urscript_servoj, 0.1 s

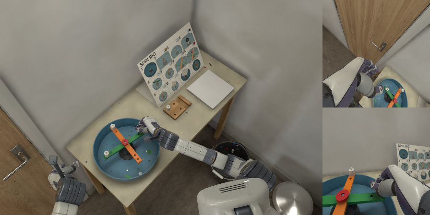R joints 15 22 -22 105 -10 -56 75, 637 -198 139, 53 30 -79, 77 -55 31, 0, tips 28 50 120, 18 44 122, 7 46 62, -10 43 55, -22 42 50. L joints 115 55 -96 113 -103 71 -42, 589 174 443, 38 -67 -64, -56 -72 42, 40, tips 15 -19 124, 21 -74 125, 4 -75 125, -12 -75 122, -28 -77 109. Torso joints 768. Camera 88 241 1470, 35 -39 -85, -74 -67 0
servoj([0.2579, 0.3781, -0.3867, 1.8296, -0.1687, -0.9730, 1.3063]) # right
rq_move(255) # right
set_thumb([0.028, 0.050, 0.120]) # right
set_index([0.018, 0.044, 0.122]) # right
set_middle([0.007, 0.046, 0.062]) # right
set_ring([-0.010, 0.043, 0.055]) # right
set_little([-0.022, 0.042, 0.050]) # right
servoj([2.0027, 0.9588, -1.6835, 1.9677, -1.7904, 1.2394, -0.7339]) # left
rq_move(148) # left
set_thumb([0.015, -0.019, 0.124]) # left
set_index([0.021, -0.074, 0.125]) # left
set_middle([0.004, -0.075, 0.125]) # left
set_ring([-0.012, -0.075, 0.122]) # left
set_little([-0.028, -0.077, 0.109]) # left
set_torso([0.768])

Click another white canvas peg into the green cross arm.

servoj([0.2464, 0.3810, -0.3885, 1.8333, -0.1957, -0.9544, 1.3086]) # right
set_thumb([0.019, 0.065, 0.113]) # right
set_index([0.021, 0.028, 0.113]) # right
set_middle([0.006, 0.045, 0.062]) # right
set_ring([-0.010, 0.044, 0.055]) # right
set_index([0.021, -0.073, 0.125]) # left
